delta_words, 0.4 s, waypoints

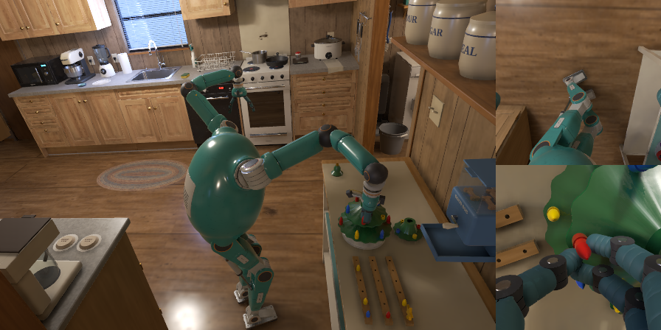R 346 843 896, -1 99 16, 36 -15 92, 0, tips 0 -5 144, 12 14 147, -12 -1 143. L -125 731 1827, 0 100 0, 99 0 -14, 126, tips 0 75 145, 12 -74 147, -12 -74 147. Base. Camera 1000, -6 53 85, 99 12 0

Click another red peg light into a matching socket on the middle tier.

R down 11 tipaway 0 open 1t500521487i500477490m500489494 L right 1 up 1 tipaway 0 B500500500
